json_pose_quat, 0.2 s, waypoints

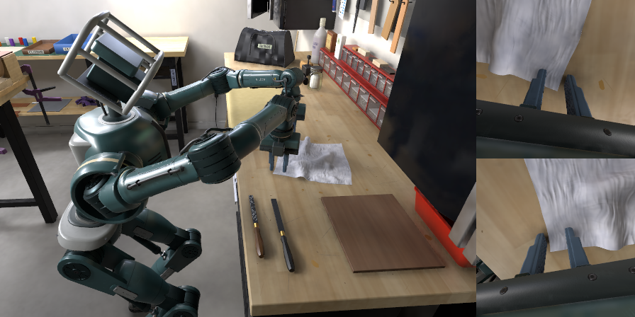R 494 -50 14, 4 12 -99, 95 -30 0, 28. L 556 134 14, -3 -12 -99, -96 30 -1, 28. Base. Camera 318 -839 564, 5 84 -55, 100 -7 0
{"right": {"position": [0.494, -0.050, 0.014], "rotation": [0.038, -0.804, -0.592, -0.052], "gripper": 0.028}, "left": {"position": [0.556, 0.134, 0.014], "rotation": [0.045, 0.592, -0.804, 0.039], "gripper": 0.028}, "base": [0.000, 0.000, 0.000]}

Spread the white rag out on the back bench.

{"right": {"position": [0.494, -0.050, 0.011], "gripper": 0.000}, "left": {"position": [0.556, 0.134, 0.011], "rotation": [0.047, 0.592, -0.804, 0.037], "gripper": 0.000}}
